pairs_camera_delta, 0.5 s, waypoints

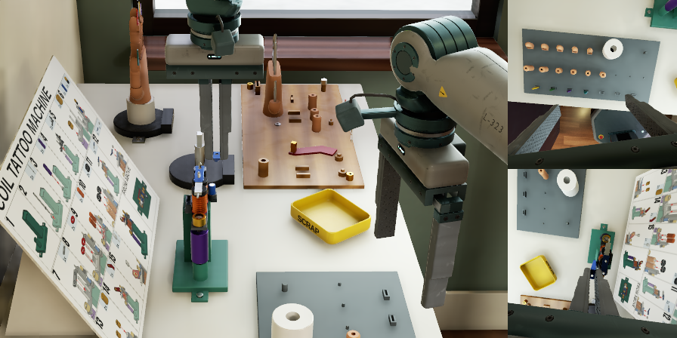R -53 -29 1205, -1 86 51, -100 0 -2, 10. L 180 107 992, -1 86 50, -26 -49 83, 128. Base. Camera 767, 1 -86 -50

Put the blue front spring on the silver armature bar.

R: position x=-23 y=+16 z=-26 rotation rx=-0.1 ry=-0.6 rz=+0.1 grip=-2 | L: position x=+0 y=+1 z=+0 rotation rx=+0.1 ry=+0.0 rz=+0.0 | base forward=+0 left=+0 turn_left=+0.0
